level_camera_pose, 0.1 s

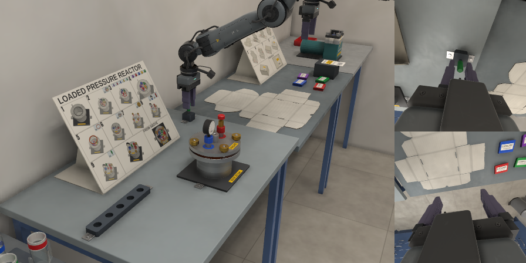R 476 411 1837, 0 100 0, 47 0 88, 94. L -26 625 1557, 0 100 0, 48 0 88, 28. Base. Camera 1510, 0 43 90, 100 -1 0
R619603709500600500547500588094 L494656639500600500548500588028 B500500500

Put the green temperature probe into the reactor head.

L494657639
